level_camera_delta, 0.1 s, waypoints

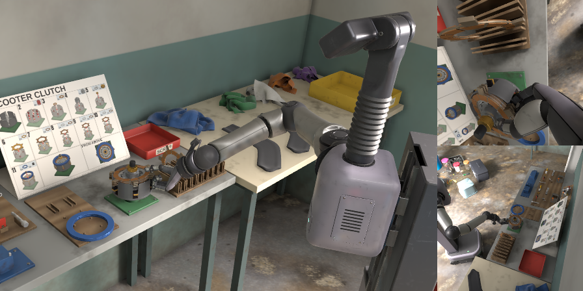R -131 816 1323, -98 3 21, 3 100 -1, 11, tips 13 23 104, 13 56 106, 5 36 62, -8 34 55. Base. Camera 919, 5 47 88, 100 -10 0

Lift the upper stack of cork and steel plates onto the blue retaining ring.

R501501501500500502499t500501500i500498500m500500500r500500499 B500500500
